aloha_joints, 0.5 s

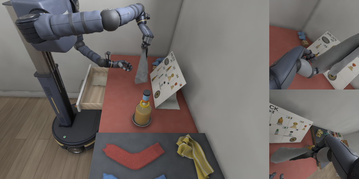R joints 99 -6 -98 62 69 -108 97, 590 15 1150, -16 -19 -97, 77 -63 0, 0, tips 15 43 124, 22 51 126, 4 47 126, -13 47 121, -27 49 109. L joints -5 13 -42 103 -67 -53 160, 501 71 925, 84 -47 -28, -49 -87 0, 23, tips 15 -28 124, 21 -66 126, 4 -66 126, -13 -67 121, -27 -68 109. Torso joints 809. Base. Camera 492 -847 1572, 5 73 -69, 100 1 8
[-0.089, 0.223, -0.734, 1.795, -1.177, -0.932, 2.786, 0.24, 0.015, -0.028, 0.124, 0.021, -0.066, 0.126, 0.004, -0.066, 0.126, -0.013, -0.067, 0.121, -0.027, -0.068, 0.109, 1.728, -0.101, -1.704, 1.090, 1.200, -1.890, 1.698, 0.00, 0.015, 0.043, 0.124, 0.022, 0.051, 0.126, 0.004, 0.047, 0.126, -0.013, 0.047, 0.121, -0.027, 0.049, 0.109, 0.809, 0.000, 0.000, 0.000]

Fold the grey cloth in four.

[-0.079, 0.113, -0.728, 1.730, -1.251, -1.041, 2.789, 0.23, 0.015, -0.028, 0.124, 0.021, -0.066, 0.126, 0.004, -0.066, 0.126, -0.013, -0.066, 0.122, -0.027, -0.068, 0.109, 1.720, -0.174, -1.697, 0.997, 1.196, -1.902, 1.704, 0.00, 0.016, 0.058, 0.119, 0.020, 0.039, 0.122, 0.005, 0.044, 0.124, -0.013, 0.047, 0.121, -0.027, 0.049, 0.109, 0.809, 0.000, 0.000, 0.000]
